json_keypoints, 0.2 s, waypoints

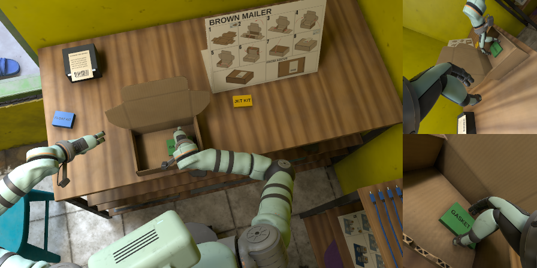R 460 -91 24, 0 -1 -100, 100 2 0, 68, tips 13 -1 104, 17 80 106, 3 80 105. L 469 172 185, 38 -5 -93, -29 94 -17, 31, tips 12 -17 104, 17 -61 105, 3 -61 105. Base. Camera 76 -74 1296, 31 -7 -95, -19 -98 2
{"right": {"points": [460.6, -90.6, 144.3, 415.9, -92.2, 24.5, 504.2, -90.3, 24.1], "thumb": [12.9, -1.3, 104.3], "index": [17.5, 79.7, 105.5], "middle": [3.3, 79.6, 105.1]}, "left": {"points": [423.7, 177.9, 295.5, 461.5, 195.5, 180.2, 476.2, 147.6, 188.9], "thumb": [12.1, -17.5, 104.1], "index": [17.4, -60.8, 105.3], "middle": [3.5, -61.0, 105.2]}, "base": [0.0, 0.0, 0.000]}

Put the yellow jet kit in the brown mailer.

{"right": {"points": [460.4, -90.1, 174.2, 415.8, -92.2, 54.4, 504.2, -90.3, 54.1], "thumb": [13.0, -1.6, 104.3], "index": [17.4, 79.9, 105.5], "middle": [3.3, 79.9, 105.1]}, "left": {"points": [423.6, 177.6, 295.7, 461.3, 195.6, 180.3, 476.2, 147.1, 189.0], "thumb": [12.5, -17.0, 104.2], "index": [17.5, -61.3, 105.3], "middle": [3.4, -61.8, 105.1]}, "base": [0.0, 0.1, 0.000]}
